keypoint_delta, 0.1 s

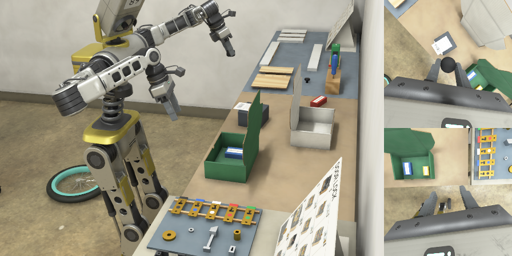R -96 657 1401, 34 94 -5, -14 0 -99, 55. L 124 619 1906, 38 91 13, 31 0 -95, 34. Base. Camera 989, -3 46 89, 100 6 0

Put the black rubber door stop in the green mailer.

R500500500 L499523468498499498506499491 B500500500
